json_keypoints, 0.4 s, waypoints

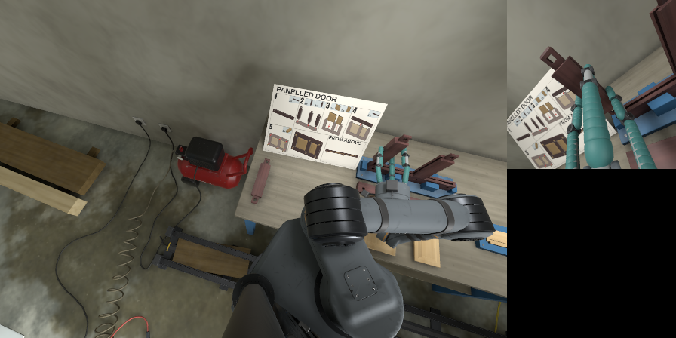R 595 0 1002, 94 34 -1, 34 -94 -2, 64. Base. Camera -10 202 1717, 33 23 -91, 57 -82 0
{"arm": {"points": [482.0, -40.7, 1003.1, 580.4, 39.8, 1002.2, 609.1, -39.0, 1000.9]}, "base": [0.0, 0.0, 0.000]}

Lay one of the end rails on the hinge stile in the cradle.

{"arm": {"points": [487.8, -45.9, 999.7, 590.9, 24.9, 999.1, 612.8, -41.7, 998.8]}, "base": [0.1, 0.0, 0.000]}
